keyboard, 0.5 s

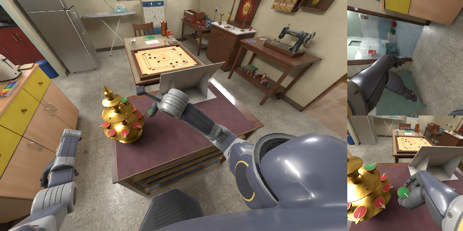R -102 408 368, -50 86 5, 9 -1 100, 21, tips 15 22 124, 15 71 125, 7 45 63, -10 42 56, -22 42 51. L -575 676 136, 21 77 -61, 94 0 33, 96, tips 15 12 123, 21 -106 124, 4 -106 125, -13 -107 122, -28 -104 102. Base. Head -20 50. Camera 1437, 0 77 64, 100 0 0

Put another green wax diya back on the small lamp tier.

R> a75 r47 s26 q11 x15
